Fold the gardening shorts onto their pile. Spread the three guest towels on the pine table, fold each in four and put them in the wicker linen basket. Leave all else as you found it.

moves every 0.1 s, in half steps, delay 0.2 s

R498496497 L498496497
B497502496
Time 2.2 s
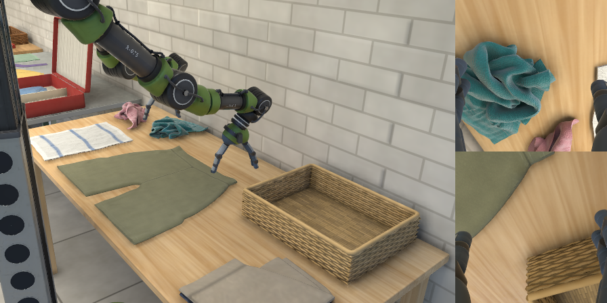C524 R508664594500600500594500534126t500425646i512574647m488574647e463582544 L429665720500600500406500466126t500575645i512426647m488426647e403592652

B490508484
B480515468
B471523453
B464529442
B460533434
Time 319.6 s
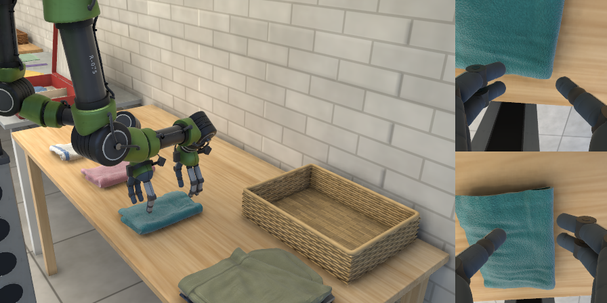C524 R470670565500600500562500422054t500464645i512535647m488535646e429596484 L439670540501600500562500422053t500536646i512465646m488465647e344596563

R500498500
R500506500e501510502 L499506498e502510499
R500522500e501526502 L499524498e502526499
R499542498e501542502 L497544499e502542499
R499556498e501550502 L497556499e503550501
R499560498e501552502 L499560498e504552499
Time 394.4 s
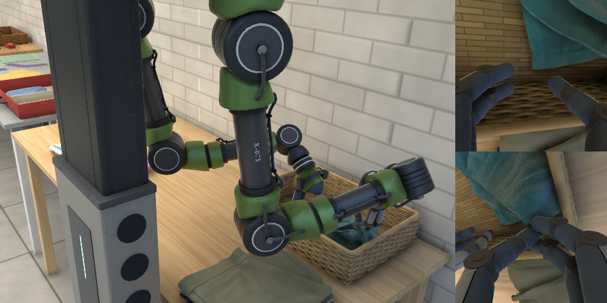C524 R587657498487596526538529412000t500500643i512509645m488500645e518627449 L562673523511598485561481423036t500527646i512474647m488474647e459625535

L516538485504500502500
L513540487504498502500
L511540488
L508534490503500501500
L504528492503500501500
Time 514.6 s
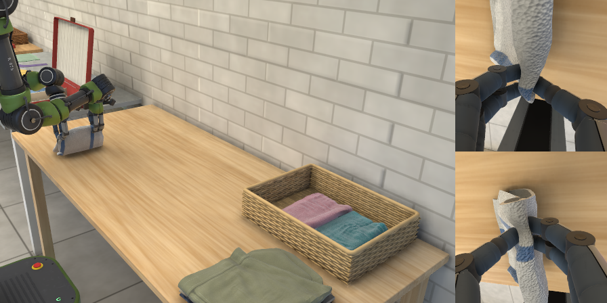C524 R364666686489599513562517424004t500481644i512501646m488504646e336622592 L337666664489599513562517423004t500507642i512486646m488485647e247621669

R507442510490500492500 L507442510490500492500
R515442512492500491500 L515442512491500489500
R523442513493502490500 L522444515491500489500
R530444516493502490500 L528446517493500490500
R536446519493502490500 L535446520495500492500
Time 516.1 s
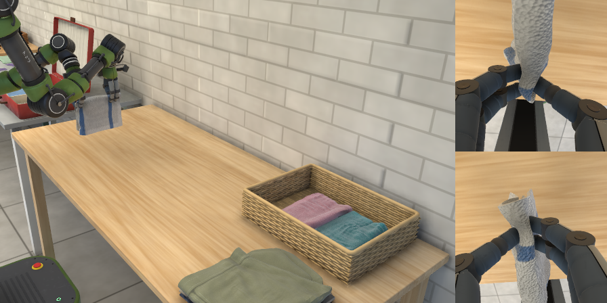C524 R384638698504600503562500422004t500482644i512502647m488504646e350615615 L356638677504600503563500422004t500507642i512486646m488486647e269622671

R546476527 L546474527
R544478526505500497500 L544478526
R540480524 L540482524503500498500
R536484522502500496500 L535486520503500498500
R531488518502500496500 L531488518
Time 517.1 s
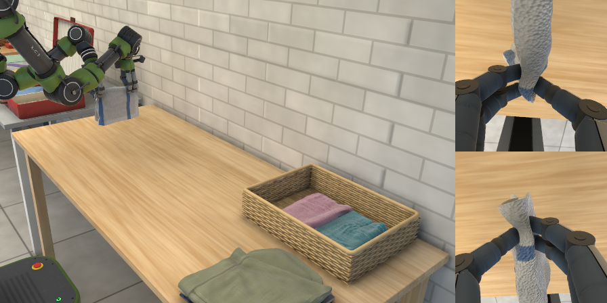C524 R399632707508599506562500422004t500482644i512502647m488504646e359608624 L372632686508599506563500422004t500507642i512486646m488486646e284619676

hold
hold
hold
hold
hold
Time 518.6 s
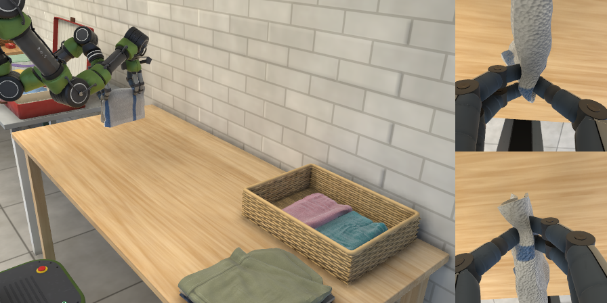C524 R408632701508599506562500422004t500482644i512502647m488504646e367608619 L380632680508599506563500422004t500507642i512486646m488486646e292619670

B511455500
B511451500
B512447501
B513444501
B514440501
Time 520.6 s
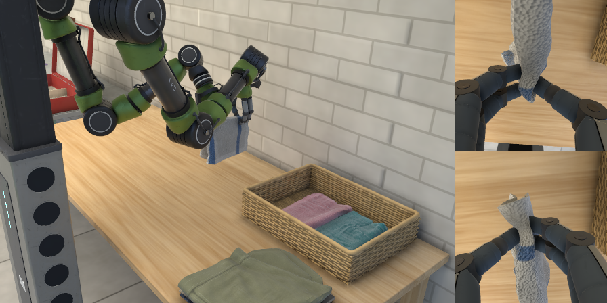C524 R516632618508599507563500423004t500482644i512502647m488504646e474608537 L489632596508599507564500423004t500507642i512486646m488486646e399619587

B514439500
R497496502 B514442501
B513446501
B512450501
B511454500
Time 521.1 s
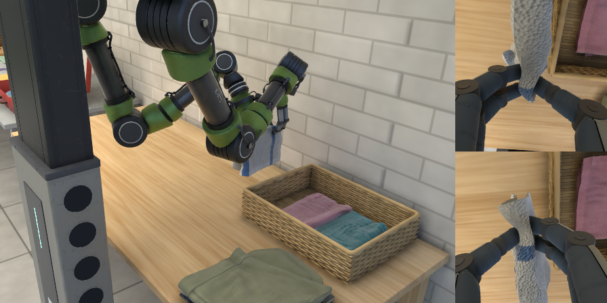C524 R546632596508599507564500423004t500482644i512502647m488504646e507608513 L519632574508599507564500423004t500507642i512486646m488486646e431619563

B510458500
B508463500
B507468501
B507473501
B506478500
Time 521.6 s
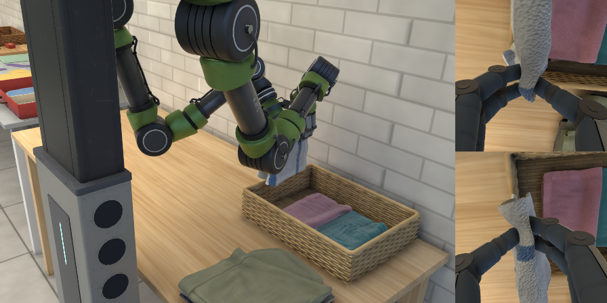C524 R563632583508599507564500423004t500482644i512502647m488504646e524608499 L536632561508599507564500423004t500507642i512486646m488486646e448619549

B504483500
B502488500
B501494500
hold
hold
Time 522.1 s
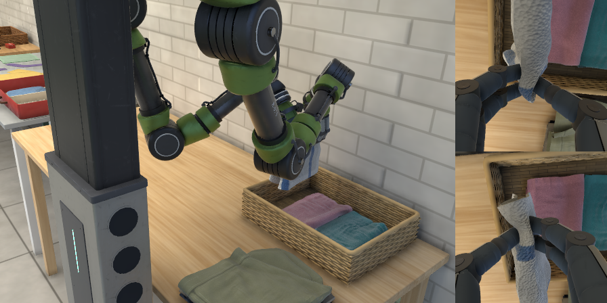C524 R570632578508599507564500423004t500482644i512502647m488504646e531608494 L543632556508599507564500423004t500507642i512486646m488486646e455619544

hold
hold
hold
hold
hold
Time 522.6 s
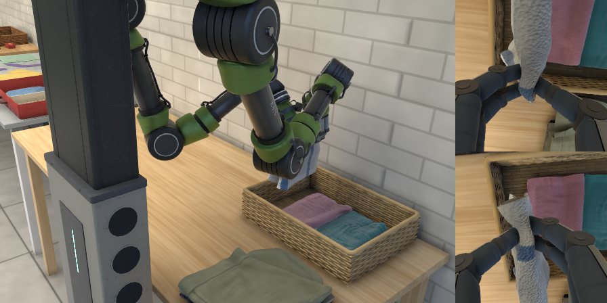C524 R569632578508599507564500423004t500482644i512502647m488504646e531608494 L543632556508599507564500423004t500507642i512486646m488486646e455619544

hold
hold
hold
hold
hold
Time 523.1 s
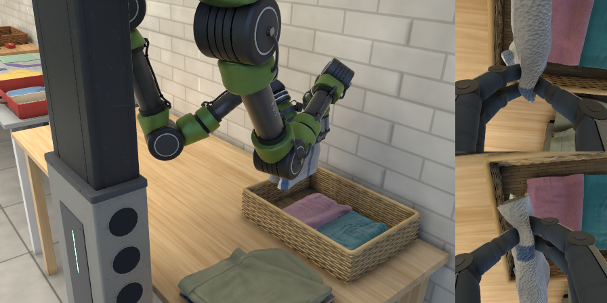C524 R569632578508599507564500423004t500482644i512502647m488504646e531608494 L543632556508599507564500423004t500507642i512486646m488486646e455619544

hold
hold
hold
hold
R499502498 L500502500
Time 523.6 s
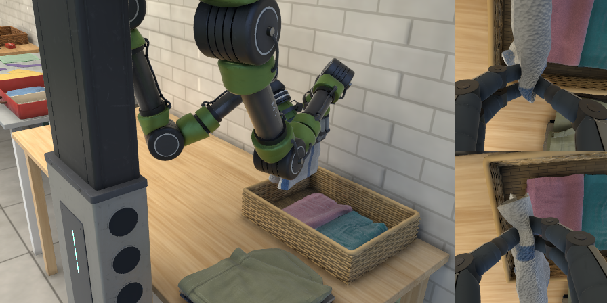C524 R569632578508599507564500423004t500482644i512502647m488504646e531608494 L543632556508599507564500423004t500507642i512486646m488486646e455619544

R502508499498500501500 L502508499498500501500
R504516499498502501500 L503514498498502501500
R506520498497502502500 L504520499497502502500
R508526497497502502500 L506526498
R508530497498502504500 L506530498498502504500
R507536496498502504500 L507534496498502504500
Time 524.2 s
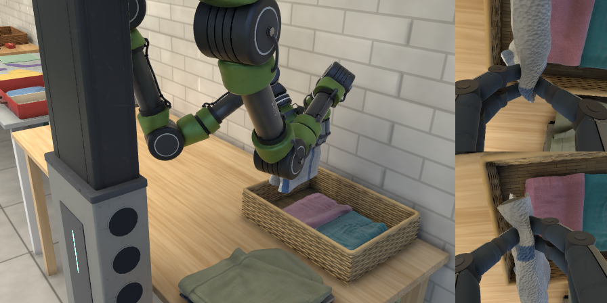C524 R571636578507600505563500422004t500482644i512502647m488504646e532608494 L544636556507600505563499423004t500507642i512486646m488486646e455619544

R507538493499500506500 L506536494497500507500
R507540493497500507500 L507540493497500507500
R508540490500500507500 L506540491498500508500
R508542490501500509500 L508542490501500509500
R507542488504500509500 L507540488504500509500
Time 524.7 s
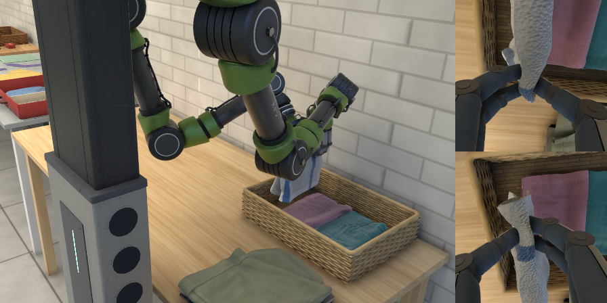C524 R572644577502600503563501422004t500482644i512502647m488504646e533608493 L545644555502600503563501422004t500507642i512486646m488486647e456619544

R508538487507500510500 L507538486507500510500
R511536483508500512500 L511536483508500512500
R515532478510500512500 L515532478509500511500
R517530475512500511500 L518530476512500511500
R520530472512500511500 L519528471512502511500
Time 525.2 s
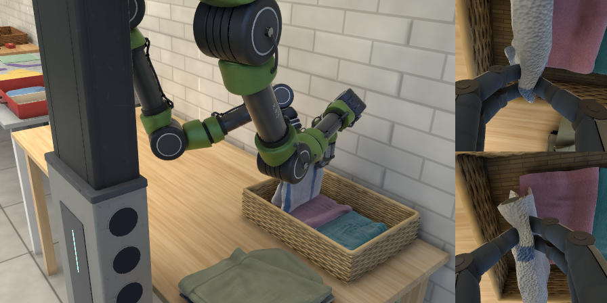C524 R575653574494600507562509422004t500481644i512501647m488504646e534609490 L548653553494600507562509422004t500507642i512486646m488486647e459618543

R522528471512500511500 L521528470514502510500
R524524470512500511500 L521524470513500508500t500481489
R522522469514500510500 L521524470513500508500
R522520469513500508500 L522520469510500508500
R521520467510500508500 L524520467510500508500
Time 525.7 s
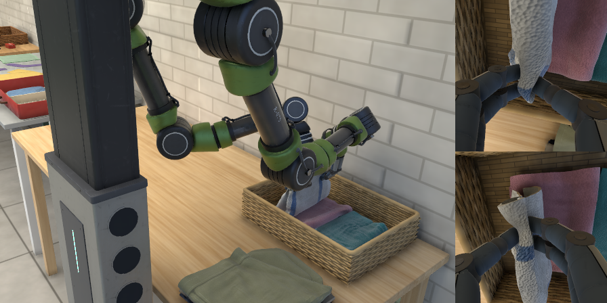C524 R579659569487598515561520424004t500481644i512501646m488504646e536610486 L552659548487598516561520423004t500507642i512486646m488486647e463617542

R524518467509500506500 L523518466509500506500
R524518467509500506500 L523518466509500506500
R524516467509500506500 L523516466508500504500
R523516466506500506500 L524516467508500504500
R523516466506500506500 L524516467508500504500
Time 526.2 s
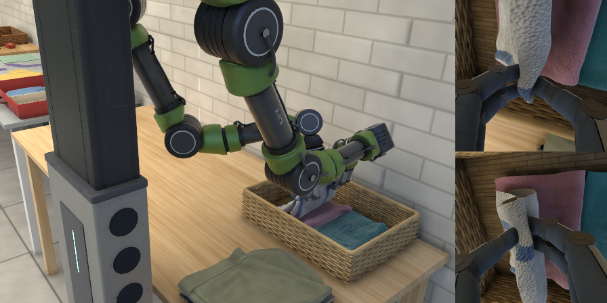C524 R585664562481595523560530426004t500481644i512501646m488504646e538611481 L557664540481595523559530425004t500506642i512486646m488485647e471614538

R524516467505500504500 L524516467506500506500
R524516467505500504500 L521516467505500504500
R524516467505500504500 L523516466505500504500
R524516467505500504500 L521516467
R522516469505500504500 L524516467504500502500
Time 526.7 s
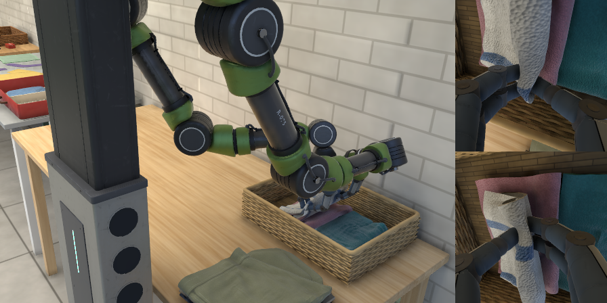C524 R590668555478594527559535427004t500481644i512501646m488504646e541610479 L563668533478593528558536427004t500506642i512486646m488485647e478610535

R522516469 L522516469504500502500
R522514469504500502500 L522516469504500502500
R522514469 L522514469
R521514470504500502500 L519512471503500501500
R519512474 L519510474503500501500
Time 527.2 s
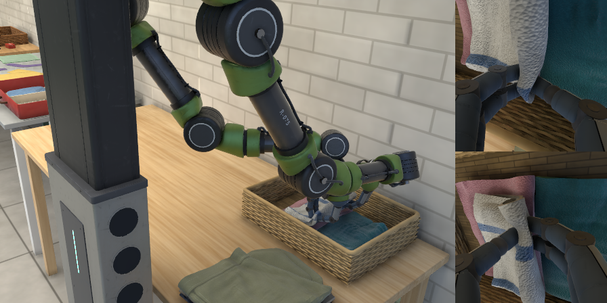C524 R595673548476592530558539428004t500481644i512501646m488504646e545609477 L568673527476592530557539428003t500506642i512486646m488485647e486606532

R516508477 L513508477
R512506482501500502500 L511508481
R507504486 L507504486
R503502491 L503502491500500500500
hold
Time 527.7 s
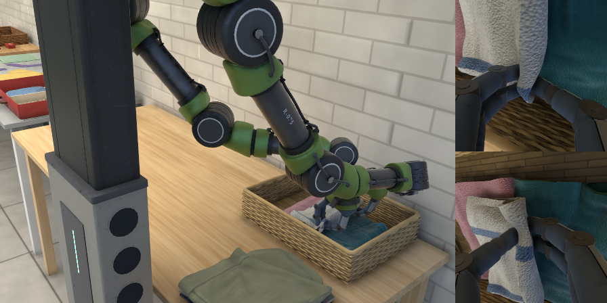C524 R599675544475591531557541429004t500481644i512501646m488504646e549607476 L572675522475592531557540428003t500506642i512486646m488485647e491601529

hold
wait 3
R496494501
L496496501
hold
hold
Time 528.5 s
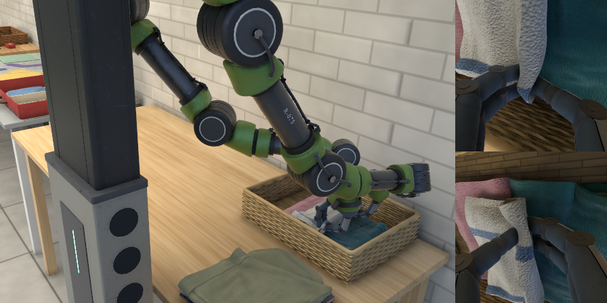C524 R599676543474591531557540429004t500481644i512501646m488504646e549607476 L572675521475592532557540428003t500506642i512486646m488485647e492601529

hold
R499496498499502498500i500481489m500481490 L499496498499500498500t500482490i500518492
R501494497495502496500t500518493i500490493m500490494 L501496497495500496500t500490495i500512495m500515493
R501494494494500494500t500504499i500509499m500507499 L503494493494500494500t500506501i500499499m500501498
R503494493493500493500t500494501i500522500m500519500 L503494493494500494500t500518504i500490501m500491500
R503494493494500494500t500492502i500523501m500520501 L503494493494500494500t500519503i500488501m500489500
R503494493493500493500t500490502i500521500m500518500 L503496493492500496500t500518502i500489501m500488500
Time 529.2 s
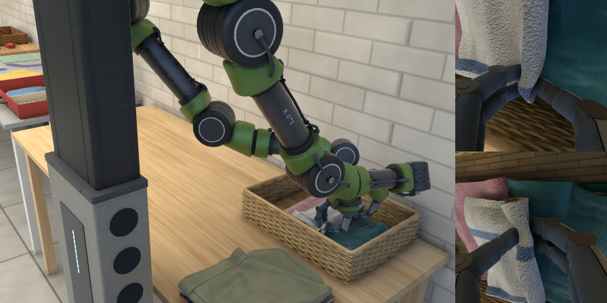C524 R600675543477593529558538428008t500482644i512506646m488509646e548608475 L573675521477593529558537427008t500510643i512485645m488485646e491602529

R503494493494500494500t500495501i500509500m500508500 L503496493491500494500t500507501i500495501m500494500
R502494492491500494500t500499500i500502500m500502500 L503496493493500493500t500501500i500499500m500499500
R502494492491502494500i500498500m500499500 L501496494493500493500
R503494493491502494500 L503494493493500493500
R505492489490500492500m500499500 L506492491490500492500t500499500
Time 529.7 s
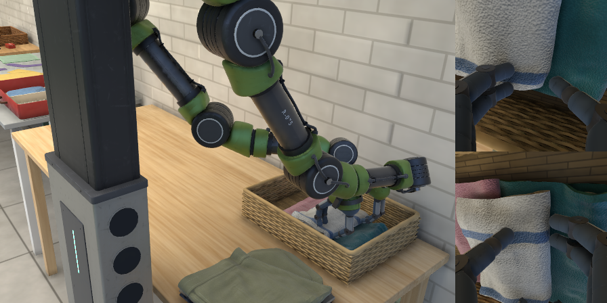C524 R601675541480595525559532426037t500473646i512527646m488527646e547608475 L574675519480595525559532426037t500528646i512474647m488474646e490603530

R508490487489500490500 L508490487489500490500
R509488485488500489500 L508488487486500490500
R509488485488500489500 L509488485486500490500
R511488483485500488500 L509488485486500490500
R509486485485500488500 L509486485488500489500
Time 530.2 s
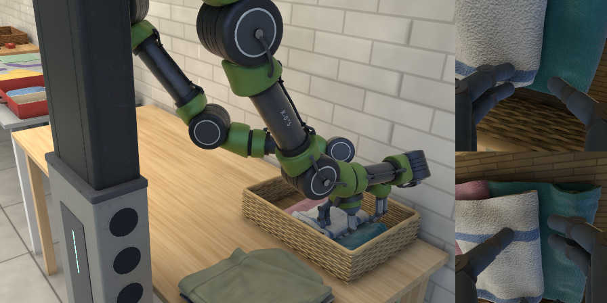C524 R603674538487598517561522423035t500473646i512526646m488525646e545609475 L576674517487598517561522424034t500526645i512475647m488475647e487604531

R504474492487500492500 L502474489488500489500
R501458502490500492500 L495460496489500490500
R499448510493500493500 L487448499490500492500
R499444513493500493500 L485444503491500494500
R498442511491500494500 L485444503492500496500
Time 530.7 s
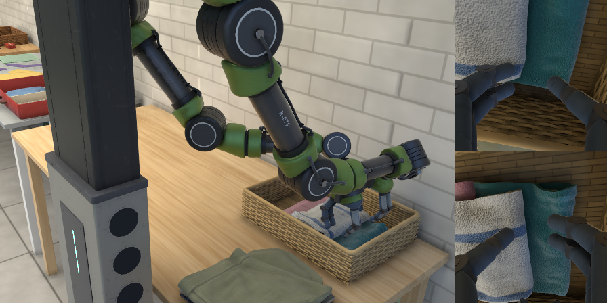C524 R605670536494599508562510422035t500473646i512526646m488525646e544610476 L578670514494599508562510422034t500526645i512475647m488475647e483607532

R498444511491500494500 L485448503494500494500
R498460508 L489462502
L493478500
hold
hold
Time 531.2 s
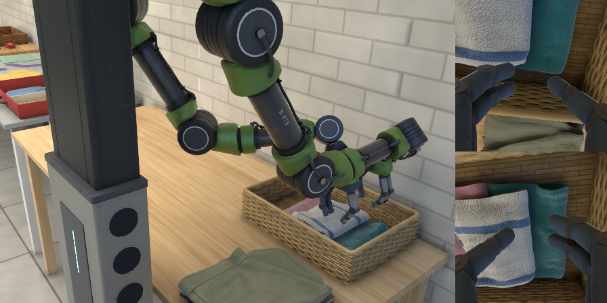C524 R606660538498600503562504422035t500473646i512526646m488525646e544609478 L576660514498600504562504422034t500526645i512475647m488475647e480610533

hold
hold
R497486499503500501500t500491500i500508500m500509500 L492488505496498498500t500509500i500492500m500491500
R496476498504502499500t500483500i500517500m500517500 L483478511493496497500t500517500i500483500m500483500
R493466497506502498500t500476500i500524500m500524500 L475466516492498496500t500524500i500476500m500476500
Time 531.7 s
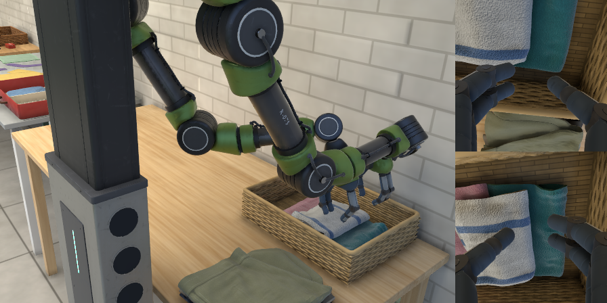C524 R606659539498600503562504422035t500473646i512526646m488525646e544609478 L576659514498600504562504422035t500526645i512475647m488475647e480609533

R492458496t500480500i500521500m500521500 L470458520496500493500t500521500i500479500m500479500
R489450495503500493500 L463450524500502493500
R487442492502500492500 L458444527503502493500
R483442489501500490500 L451442532504502492500
R480442487501500490500 L446444535504502492500
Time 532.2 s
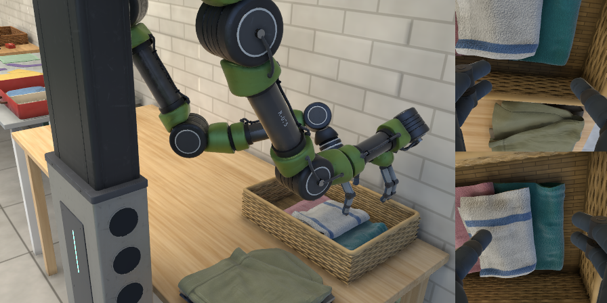C524 R605651538501600506562505421088t500447646i512552647m488552647e542611476 L570651519502600501563499422088t500554646i512448647m488448647e473613536

R478448485501502490500 L442450536506504494500i500499500
R477456484503504491500 L440456537507504493500
R472464480505504489500 L438462536508504495500
R470466476507504488500 L436466537508504495500
R465468473507504488500 L433468539508506495500
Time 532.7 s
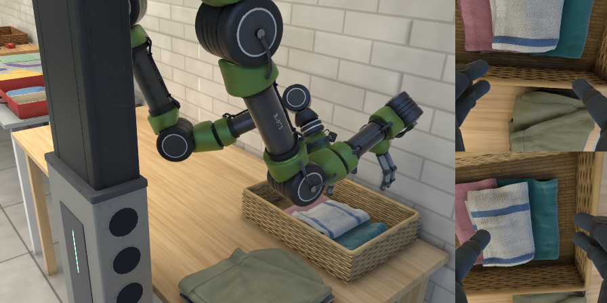C524 R601641534508599508560502420089t500447646i512552647m488553647e537613473 L558641526508600505561499421089t500554646i512447647m488448647e463617537

R463470469507504488500 L430472539507508493500
R458472465508504490500 L429472537507508493500
R453474461510504489500 L427474538507508493500
R448476457511504491500 L426476537506508494500
R446476454511502491500 L424476538504508495500
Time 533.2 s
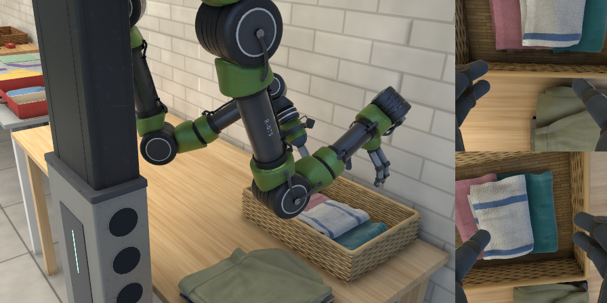C524 R594636529516598513558501419089t500447646i512552647m488553647e530617468 L546636534513599509557500418089t500554646i512447647m488448647e453620538

R443478449509502492500 L423478539502506496500
R439480447509502492500 L421480540502506496500
R435482445508502495500 L418482539
R433484441509504496500 L416484540500502500500
R433488441510504501500 L418488539497500502500
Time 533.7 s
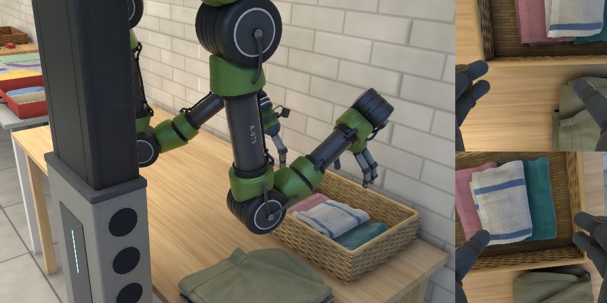C524 R582631518523595520557504418089t500447646i512552647m488553647e513622458 L528631543518598510552499415089t500554646i512447647m488448647e437622538

R436490442508506502500 L423490536493498504500
R442492447508506504500 L430492532491494504500
R448494453507508507500 L438494529489492505500
R455496460507506507500 L449496524487490506500
R465496468505506508500 L460498519487490506500
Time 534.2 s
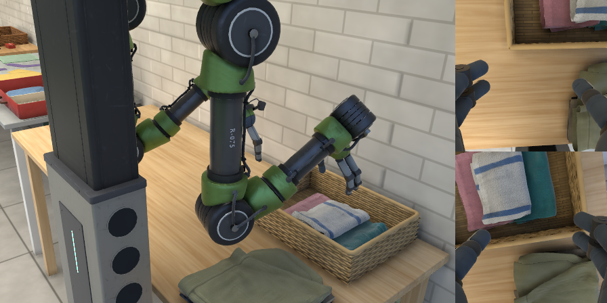C524 R570630507523594525554509416089t500447646i512552647m488553647e499622451 L514630550517598507554496416089t500554646i512447647m488448647e429622536

R477498479 L474498512
L487498506
R495498496501502502500
hold
hold
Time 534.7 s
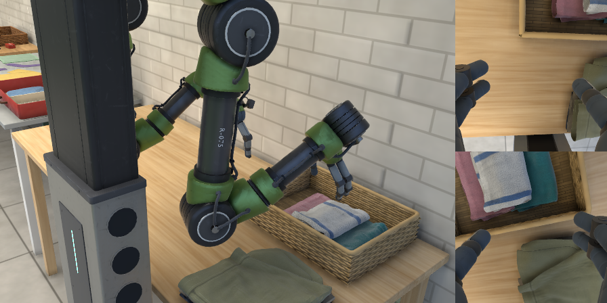C524 R564630502520594528551514415089t500447646i512552647m488553647e491621449 L507630553514599501558492419089t500554646i512447647m488448647e425622534

hold
hold
hold
R499498498 L499498498
hold
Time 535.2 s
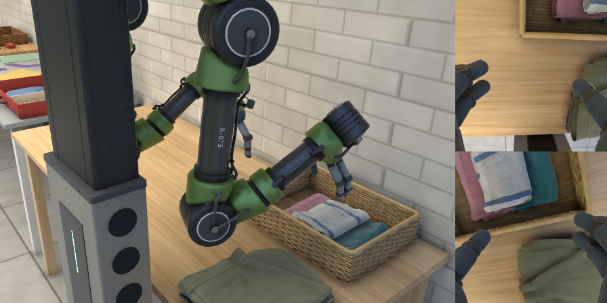C524 R564629502520594528550514415089t500447646i512552647m488553647e490621449 L508630553514599501558493419089t500554646i512447647m488448647e426622534

hold
R499498498
L499496498
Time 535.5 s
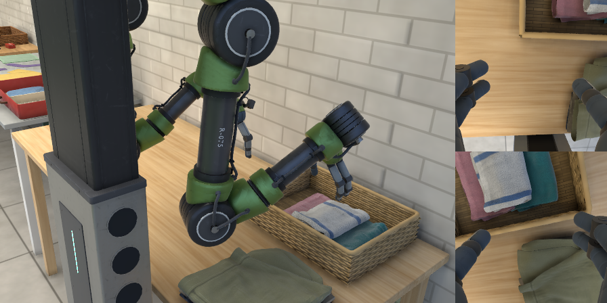C524 R564630502520594528550514415089t500447646i512552647m488553647e490621449 L508630553514599501558493419089t500554646i512447647m488448647e425622534

done
